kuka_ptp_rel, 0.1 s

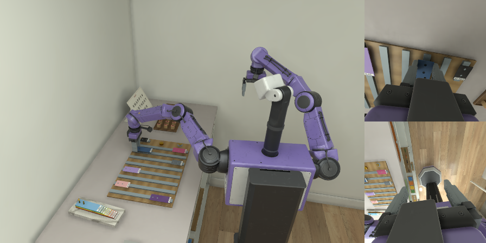R joints 146 -11 47 44 30 -132 89, 489 30 1268, 0 0 -100, 0 -100 0, 94. L joints 113 26 -53 61 66 -76 37, 443 676 895, 0 0 -100, 99 -11 0, 39. Torso joints 729. Base. Camera -972 280 1998, 84 7 -54, 9 -100 1

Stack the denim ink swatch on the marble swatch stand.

R: PTP_REL {A1 -0.04, A2 -0.05, A3 -0.01, A4 0.06, A5 -0.11, A6 0.17, A7 -0.08}
L: PTP_REL {A1 1.88, A2 0.04, A3 -2.23, A4 2.36, A5 0.45, A6 -0.32, A7 -2.51}
L: GRIP(33.1)
